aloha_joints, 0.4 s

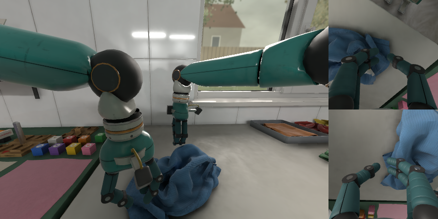R joints 84 21 -63 49 78 -86 -148, 581 -48 862, -2 6 -100, -99 -17 1, 14, tips 0 -15 144, 12 16 146, -12 16 146. L joints 84 44 -83 114 77 -76 27, 373 56 852, 3 -5 -100, -47 88 -6, 16, tips 0 17 144, 12 -17 146, -12 -16 146. Torso joints 479. Base. Head 0 15. Camera 201 0 1083, 97 0 -26, 0 -100 0
[1.471, 0.763, -1.452, 1.986, 1.343, -1.318, 0.468, 0.13, 0.000, 0.017, 0.144, 0.012, -0.017, 0.146, -0.012, -0.016, 0.146, 1.467, 0.374, -1.108, 0.852, 1.365, -1.496, -2.575, 0.11, 0.000, -0.015, 0.144, 0.012, 0.016, 0.146, -0.012, 0.016, 0.146, 0.479, 0.000, 0.000, 0.000, 0.000, 0.262]

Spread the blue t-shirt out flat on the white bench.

[1.408, 0.788, -1.456, 2.016, 1.244, -1.259, 0.586, 0.03, 0.000, 0.010, 0.146, 0.012, -0.009, 0.147, -0.012, -0.010, 0.146, 1.467, 0.264, -1.137, 0.722, 1.355, -1.521, -2.579, 0.03, 0.000, -0.010, 0.145, 0.012, 0.009, 0.147, -0.012, 0.010, 0.147, 0.479, 0.000, 0.000, 0.000, 0.002, 0.262]
